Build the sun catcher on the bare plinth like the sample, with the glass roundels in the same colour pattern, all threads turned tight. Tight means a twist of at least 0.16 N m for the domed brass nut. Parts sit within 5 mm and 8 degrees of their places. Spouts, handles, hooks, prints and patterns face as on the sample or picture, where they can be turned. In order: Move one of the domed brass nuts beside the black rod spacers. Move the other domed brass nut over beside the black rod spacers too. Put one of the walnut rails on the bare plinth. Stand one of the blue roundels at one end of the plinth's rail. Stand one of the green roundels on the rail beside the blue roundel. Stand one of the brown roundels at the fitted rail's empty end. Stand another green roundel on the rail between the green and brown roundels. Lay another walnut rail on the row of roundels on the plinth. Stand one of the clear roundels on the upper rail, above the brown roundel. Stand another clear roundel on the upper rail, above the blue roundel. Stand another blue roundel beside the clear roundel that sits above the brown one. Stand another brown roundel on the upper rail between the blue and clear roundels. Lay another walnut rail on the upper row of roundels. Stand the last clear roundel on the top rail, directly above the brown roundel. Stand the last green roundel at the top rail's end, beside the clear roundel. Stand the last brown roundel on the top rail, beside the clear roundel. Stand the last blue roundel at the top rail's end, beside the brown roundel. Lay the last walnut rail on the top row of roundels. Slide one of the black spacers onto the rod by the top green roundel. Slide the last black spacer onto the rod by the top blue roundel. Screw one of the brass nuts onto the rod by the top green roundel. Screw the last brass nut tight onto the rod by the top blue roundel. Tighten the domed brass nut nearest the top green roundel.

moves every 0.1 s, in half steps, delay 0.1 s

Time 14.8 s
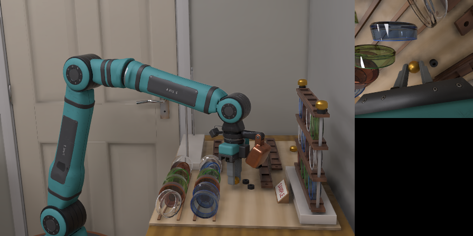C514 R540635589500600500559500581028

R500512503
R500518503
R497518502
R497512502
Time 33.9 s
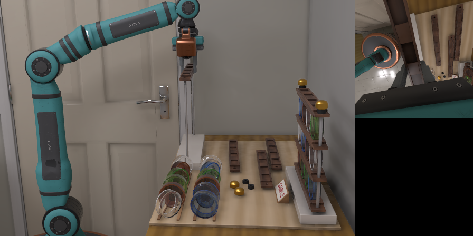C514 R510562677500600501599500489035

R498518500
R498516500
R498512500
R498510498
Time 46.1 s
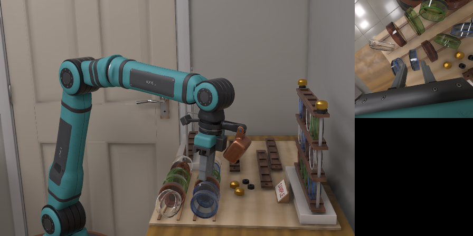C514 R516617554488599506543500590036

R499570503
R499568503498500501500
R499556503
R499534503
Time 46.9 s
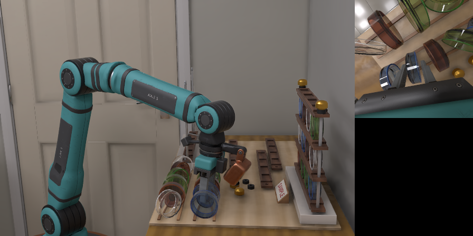C514 R516632554488599505543500590036

R499498503500500500464
hold
hold
hold
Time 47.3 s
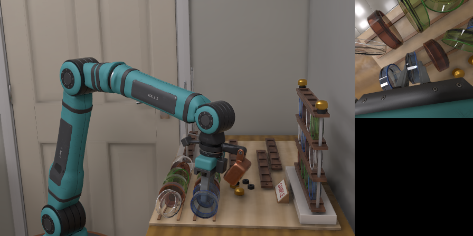C514 R516632554488599506543500590021

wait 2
R498492501
R498482501
R498478501
R499482503
hold
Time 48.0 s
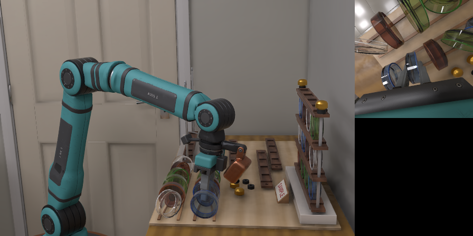C514 R516630554488599505543500590021

R499494503
hold
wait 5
R498482501
R499462503
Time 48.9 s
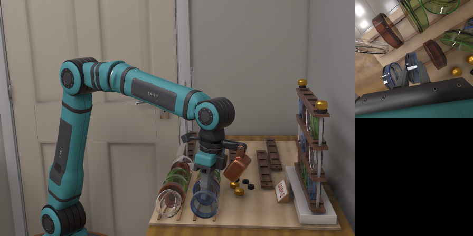C514 R516629554488599506543500590021

R499426507500496500500
R500394518500488500500
R501376548502470504500
R503376580503452507500
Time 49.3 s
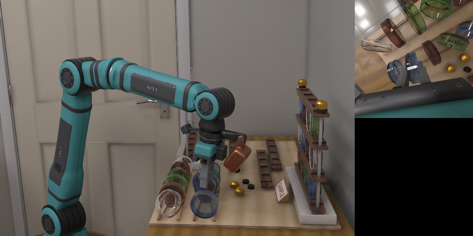C514 R516618555488599505540500592021

R509398617503434512500
R512426639503424516500
R516454656502424516500
R519472661500426516500
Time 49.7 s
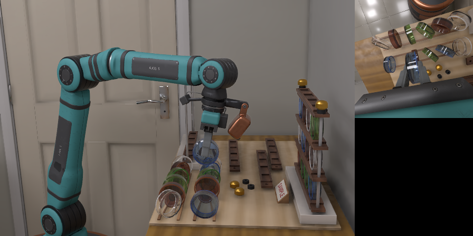C514 R517602574480598500505501600021

R521486664498432516500
R522494663496436516500
R525500663497440514500
R523504662496444513500
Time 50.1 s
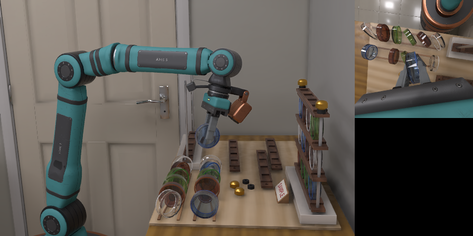C514 R521600600473596489466501594021

R519510661495444513500
R511514660494442512500
R499520656490434513500
R483526649489426512500
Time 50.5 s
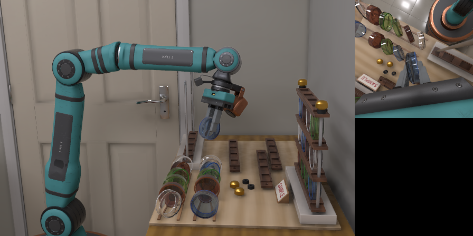C514 R524602626471593477438500578021

R454532625486414509500
R426538597487406509500
R409544558487410506500
R410548527491422505500
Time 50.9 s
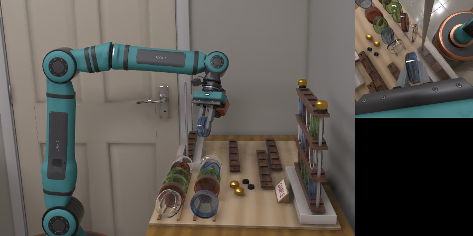C514 R517607646482588457408500540021

R436548506494448502500
R463542501498470500500
R486528500
hold
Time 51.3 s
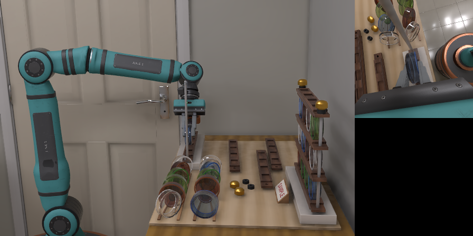C514 R507615648494587451401500511021

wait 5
R498498498
hold
hold
R498506498
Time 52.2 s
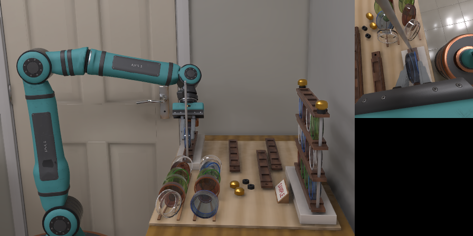C514 R507616648495587451401500510021

R498514498
R498520498
R498518500
R498516500
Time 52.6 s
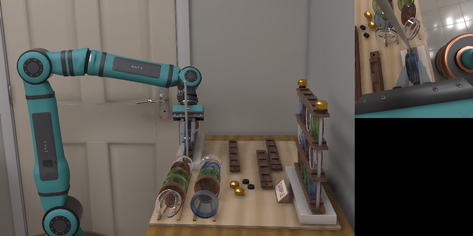C514 R507619647495587451401500511021

R498512500
hold
R498502500
hold
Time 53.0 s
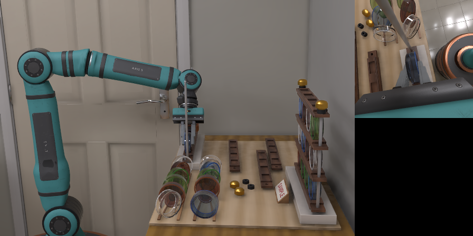C514 R507621647495587451401500510021

hold
R498498500500500500514
hold
hold
hold
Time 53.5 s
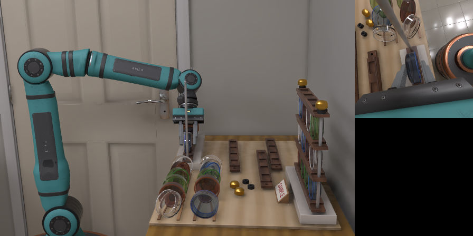C514 R507621648495587451401500510035

R498490504
R499476512
R501448528
R503416546
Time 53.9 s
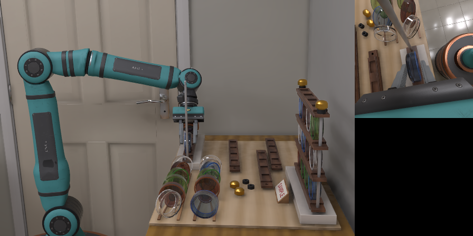C514 R507618649495587451401500510035

R511392545500508500500
R519384528502518500500
R534396484506534499500
R547416433510552497500
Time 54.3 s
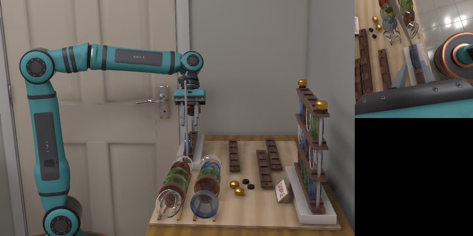C514 R510601654491587452402500518035

R552440387511568496500
R550466359515578494500
R537490346516580490500
R518510341518580487500
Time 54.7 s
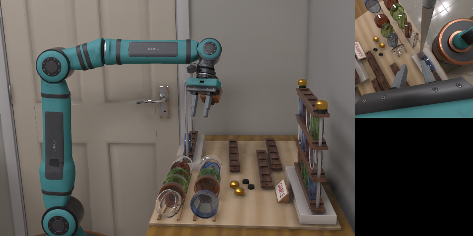C514 R518594635477591466416500555035

R494526341517578482500
R470538345518576477500
R450544350516572474500
R436548354514568473500
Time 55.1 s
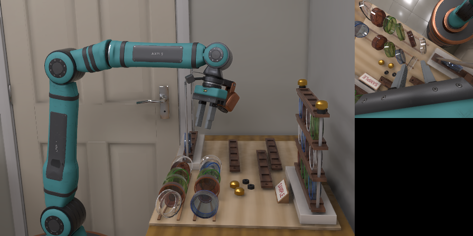C514 R516599610477596486447500585035

R423550358511564471500
R418552359507560472500
R417552365506556474500
R418552372503552476500
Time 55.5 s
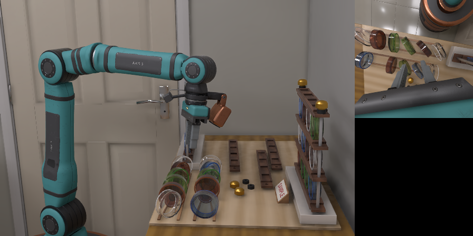C514 R504608587490599498480500598035

R429550396500542480500
R447544427498530484500
R469532458499518490500
hold
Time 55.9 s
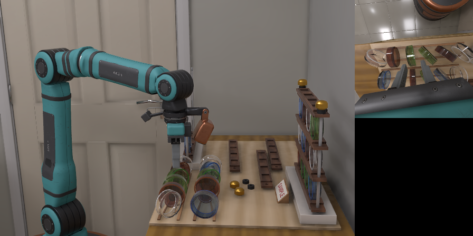C514 R494615572500600500500500600035

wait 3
R498498502
hold
hold
R500498504
hold
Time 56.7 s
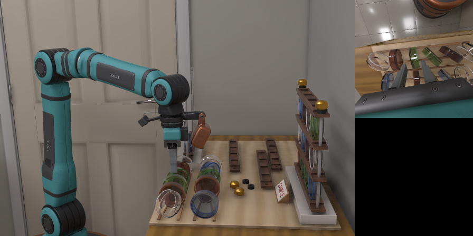C514 R494616571500600500502500600035

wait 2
R498498502
hold
R498500502
R498514502
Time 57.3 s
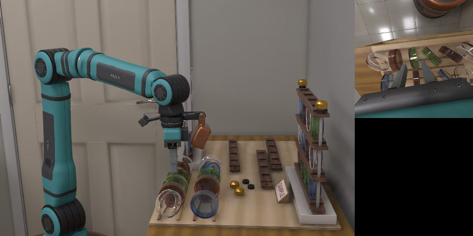C514 R494616572500600500501500600035

R498532502
R498556502
R500570502
R500570502
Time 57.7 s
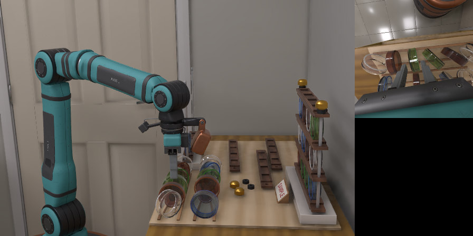C514 R494624572500600500502500600035

R500556504
R498534504
hold
hold
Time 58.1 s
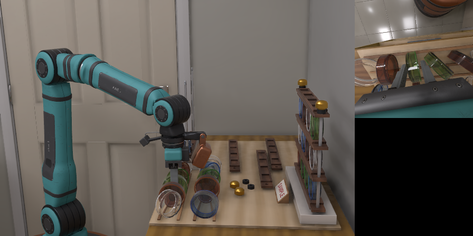C514 R494632572500600500501500600035

hold
hold
R498498502498500500465
hold
hold
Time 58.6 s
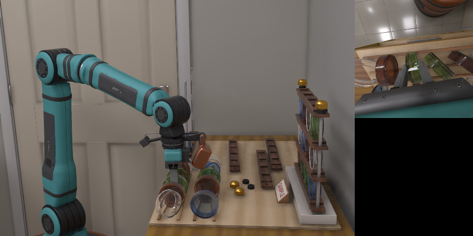C514 R494632572500600500501500600021

hold
R500496502
R500482502
R498462502
R498426502
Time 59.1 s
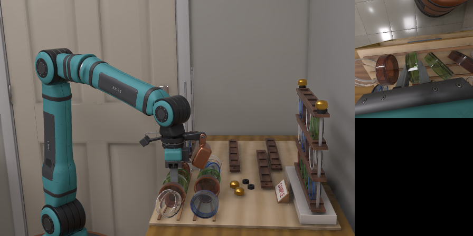C514 R494630572500600500501500600022

R494396508500496500500
R482384524500478500500
R467392550500458500500
R447414585500436500500
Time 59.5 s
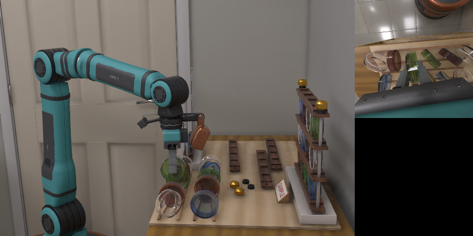C514 R492614575500600500492500600022

R432432617500424500500
R427446639500422500500
R430452652502428501500
R444454659502434501500
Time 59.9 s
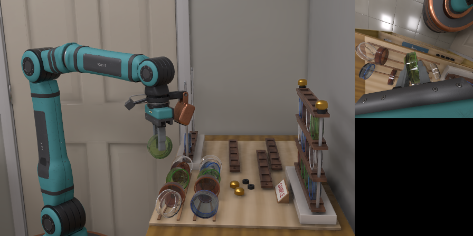C514 R481604595501600499452501588022

R457456661502440501500
R475460662502444501500
R493466661502446501500
R517476657503448500500
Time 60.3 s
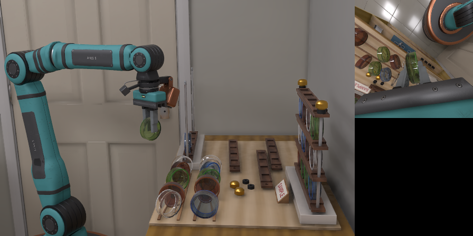C514 R476597621500600499426501567022

R539484651503448500500
R563494643503450500500
R584504637503450501500
R601516631502450499500
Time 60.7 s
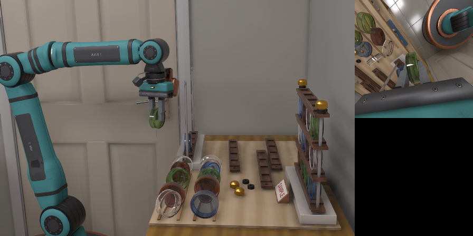C514 R484596644500600499410500543022

R612526624502452499500
R615540612502456499500
R607554595502462499500
R580572567502472500500
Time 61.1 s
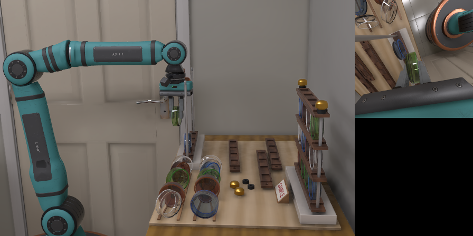C514 R502601663500600499402500518022

R550584539502482498500
R523580517
R509564505
R502538502
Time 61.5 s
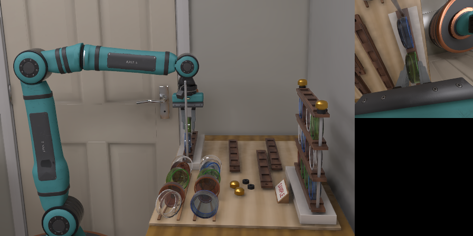C514 R509614668500600500401500510022

hold
R498504500
hold
hold
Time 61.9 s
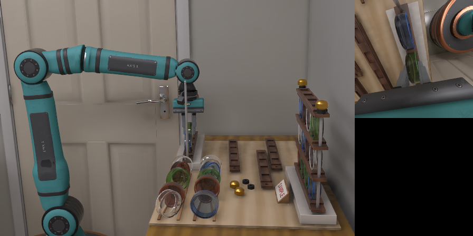C514 R509617668500600500401500511022

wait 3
R498498498
hold
hold
R500504498
R500512500
R498518500
R498520500
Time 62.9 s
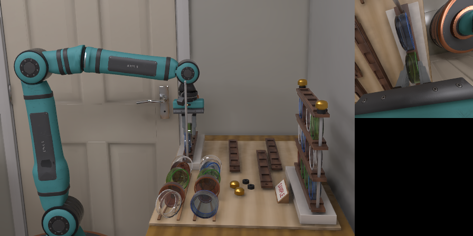C514 R509618668500600500401500511022

R498516500
R498512500500500500500
R498506500
hold
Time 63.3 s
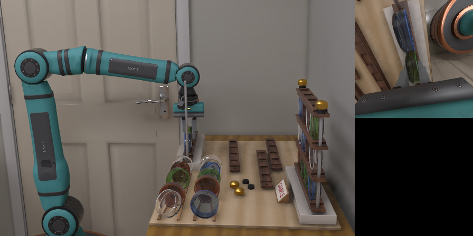C514 R509621668500600500401500511022

hold
hold
R498498498500500500514
hold
hold
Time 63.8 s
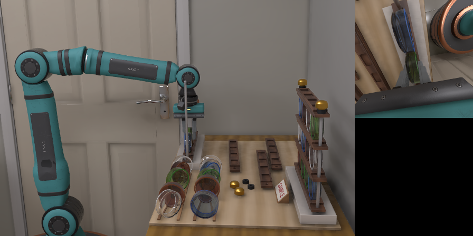C514 R509621668500600500401500511035

R498498500
R498490500
R498476500
R498446500
R498412500
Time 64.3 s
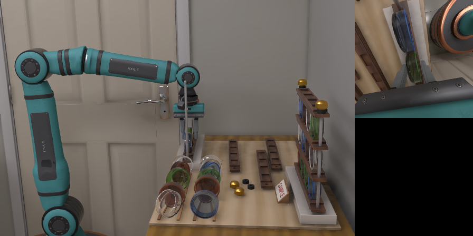C514 R509620667500600500401500511036

R492392497500502500500
R479390488500506500500
R452408469500512500500
R419434441500520500500
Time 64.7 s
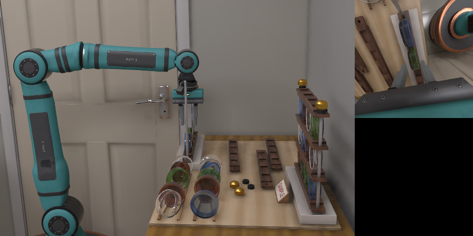C514 R507603667500600500401500512036

R396460413500526500500
R385480391500530500500
R394494377498530500500
R407500366498528500500
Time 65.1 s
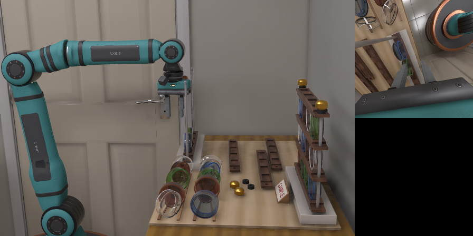C514 R492597653501600501403500526036

R423502360498526501500
R440502353498526501500
R459508347499526503500
R481516341498528501500
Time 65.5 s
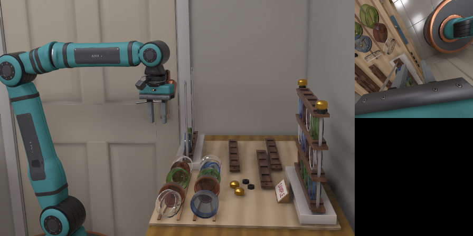C514 R480597630501600501408500540036

R512532349498532501500
R550550369498536501500
R581566403497538502500
R603578439498536501500
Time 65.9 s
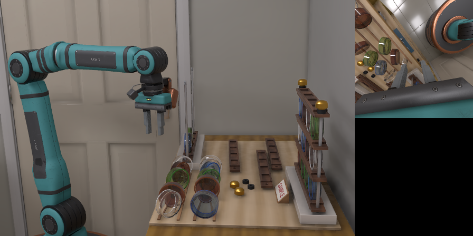C514 R482602607500600501417500556036

R594576469498530501500
R571564489499520498500
R541544498
R518522502499504499500
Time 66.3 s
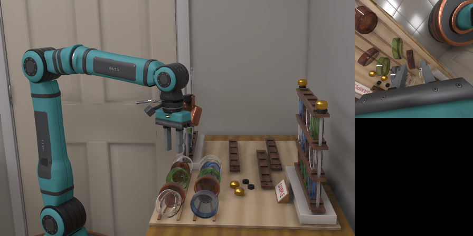C514 R496614601500600500427499569036

hold
R501502501
hold
hold
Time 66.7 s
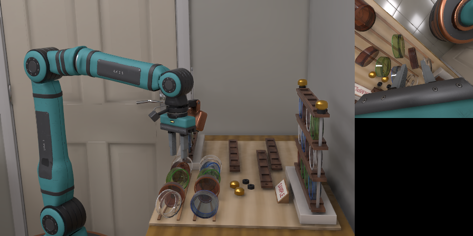C514 R498616601500600500428500570036

hold
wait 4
R499514501500500500494
R500532503
R500558503
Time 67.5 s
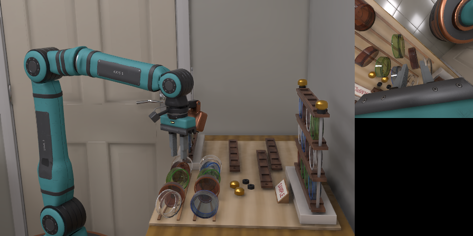C514 R498618601500600500428500569030

R500570503
R497570503
R497556503
R497536503
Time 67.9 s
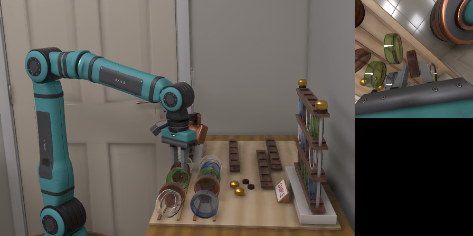C514 R498630601500600500428500569030

R499516501
hold
hold
hold
R499498501500500500470
